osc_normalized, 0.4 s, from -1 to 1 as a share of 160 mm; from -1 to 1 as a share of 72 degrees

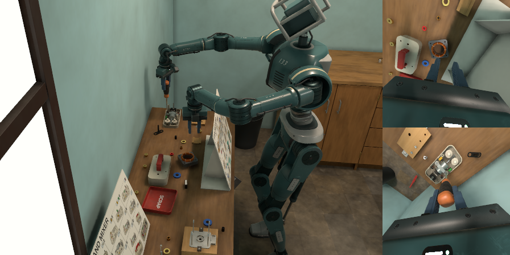R 618 -329 211, -1 -2 -100, 62 79 -2, 31. L 497 56 183, 0 -1 -100, -100 -1 0, 30. Base. Camera 654 1619 1275, -8 -82 -56, -100 8 2

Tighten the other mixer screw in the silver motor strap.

[0.005, 0.018, 0.002, -0.001, 0.010, 0.716, 1.00, 0.000, 0.000, 0.000, 0.000, 0.000, 0.000, 0.45, 0.000, 0.000, 0.000]
